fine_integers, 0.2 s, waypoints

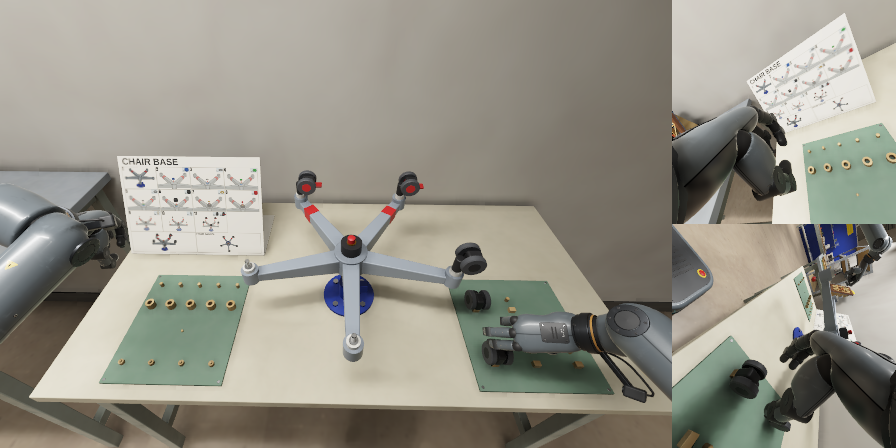R 365 -432 105, 47 -10 -87, 21 98 0, 64, tips 17 6 123, 27 87 124, 6 87 125, -13 40 67. L 602 348 261, 1 0 -100, -98 -17 -1, 10, tips 18 -28 108, 26 -65 109, 6 -43 75, -13 -41 67. Base. Head -10 43. Camera 132 -15 716, 72 -13 -68, -17 -98 0
36461,-43164,10485,2812,26214,-721,6416,1697,644,12338,2726,8721,12432,560,8698,12476,-1308,3996,6674,60249,34770,26089,-24028,20157,-134,1027,1760,-2758,10756,2565,-6543,10873,560,-4327,7468,-1313,-4057,6687,0,0,0,-1750,7505

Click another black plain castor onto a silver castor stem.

36860,-42815,9186,2310,26086,-729,6399,1691,674,12338,2714,8726,12429,560,8716,12479,-1323,3994,6685,60246,34783,26085,-24029,20158,-135,1056,1768,-2696,10758,2577,-6549,10869,560,-4328,7479,-1337,-4080,6608,1,-2,-2,-1747,7505
